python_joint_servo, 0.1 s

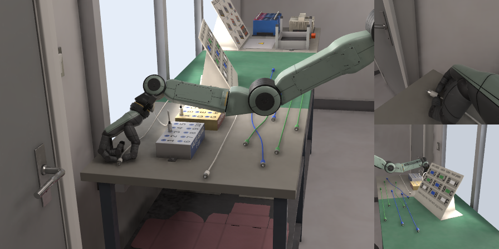R joints -7 54 48 32 -69 -5, 841 240 -2, -16 45 -88, 95 32 0, 5, tips 23 39 128, 24 72 131, 8 53 89, -14 48 79. Torso joints 535. Base. Camera 274 1637 673, 23 -91 -35, -97 -23 -4
arm.servo_j([-0.116, 0.936, 0.835, 0.567, -1.208, -0.090])
arm.gripper.move(0.005)
arm.move_thumb(0.023, 0.039, 0.128)
arm.move_index(0.024, 0.072, 0.131)
arm.move_middle(0.008, 0.053, 0.089)
arm.move_ring(-0.014, 0.048, 0.079)
torso.move(0.535)
base.move(0.000, 0.000, 0.000)

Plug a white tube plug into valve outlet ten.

arm.servo_j([-0.117, 0.940, 0.820, 0.573, -1.203, -0.103])
arm.gripper.move(0.001)
arm.move_thumb(0.022, 0.041, 0.129)
arm.move_index(0.025, 0.067, 0.131)
arm.move_middle(0.008, 0.053, 0.090)
